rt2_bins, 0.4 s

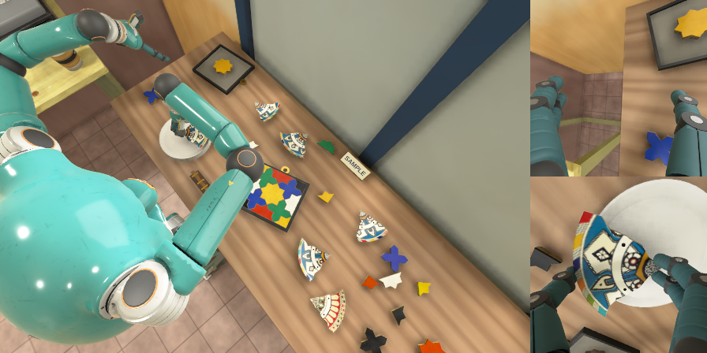R 416 125 878, 1 1 -100, -68 73 0, 88, tips 0 -56 146, 12 50 146, -12 49 146. L 542 433 993, 61 24 -76, -13 -91 -40, 126, tips 0 75 145, 12 -74 147, -12 -74 147. Base. Camera 263 -365 1636, 23 23 -94, 66 -75 -3

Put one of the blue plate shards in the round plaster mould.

0 129 127 126 127 128 129 106 128 128 128 128 128 128 128 128 128 128 128 128 128 128 128 0 128 128 128 128 128 128 128 128 128 128 128 128
